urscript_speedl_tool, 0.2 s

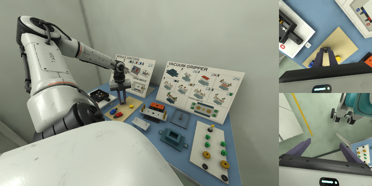R 365 186 -251, 0 100 0, -46 0 89, 128. L -120 418 520, 0 100 0, 95 0 30, 20. Base. Head 63 33. Camera 443, 0 55 84, 100 0 0

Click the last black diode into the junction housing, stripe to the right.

speedl(in_tool([0.000, 0.000, 0.000, 0.00, 0.00, 0.00]), a=5) # right
rq_move(0) # right
speedl(in_tool([0.000, -0.001, 0.003, 0.00, 0.00, 0.00]), a=5) # left
rq_move(255) # left
set_base([0.000, 0.000, 0.00])
set_head([0.00, 0.00])
